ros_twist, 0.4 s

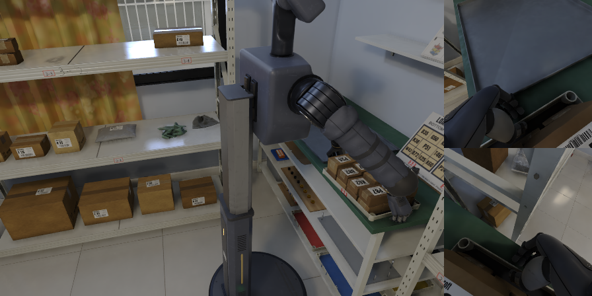R 547 -185 24, 28 41 -87, 9 -91 -40, 14, tips 15 32 124, 21 61 125, 4 62 125, -12 62 122, -28 64 110. L 548 197 25, 28 -41 -87, -9 -91 40, 14, tips 15 -32 124, 21 -61 125, 4 -61 125, -13 -62 122, -27 -64 109. Base. Camera -389 -889 940, 21 83 -52, 96 -27 -4

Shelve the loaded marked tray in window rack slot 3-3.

right_twist: {linear: {x: 0.000, y: 0.001, z: -0.010}, angular: {x: 0.00, y: 0.00, z: 0.00}}
right_gripper: {position: 0.015}
right_thumb: {thumb_x: 0.000, thumb_y: 0.000, thumb_z: 0.000}
right_index: {index_x: 0.000, index_y: 0.000, index_z: 0.000}
right_middle: {middle_x: 0.000, middle_y: 0.000, middle_z: 0.000}
right_ring: {ring_x: -0.002, ring_y: 0.003, ring_z: 0.000}
right_little: {little_x: 0.000, little_y: 0.000, little_z: 0.000}
left_twist: {linear: {x: 0.000, y: -0.001, z: -0.009}, angular: {x: 0.00, y: 0.00, z: 0.00}}
left_gripper: {position: 0.013}
left_thumb: {thumb_x: 0.000, thumb_y: 0.000, thumb_z: 0.000}
left_index: {index_x: 0.000, index_y: 0.000, index_z: 0.000}
left_middle: {middle_x: 0.000, middle_y: 0.000, middle_z: 0.000}
left_ring: {ring_x: 0.000, ring_y: 0.000, ring_z: 0.000}
left_little: {little_x: 0.000, little_y: 0.000, little_z: 0.000}
cmd_vel: {linear: {x: 0.000, y: 0.000}, angular: {z: 0.000}}
